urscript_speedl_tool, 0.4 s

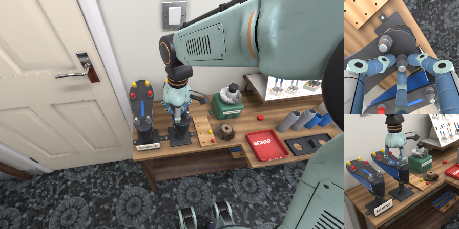R 17 443 349, 0 100 0, -84 0 -54, 23, tips 0 -19 146, 17 10 147, -18 10 147. Base. Head -9 52. Camera 647, 0 79 62, 100 0 0

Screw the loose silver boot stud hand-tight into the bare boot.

speedl(in_tool([-0.001, -0.001, 0.003, -0.01, -0.01, -2.16]), a=5)
rq_move(213)
set_thumb([0.000, 0.000, 0.000])
set_index([0.000, 0.000, 0.000])
set_middle([0.000, 0.000, 0.000])
set_base([0.000, 0.000, 0.000])
set_head([0.00, 0.00])
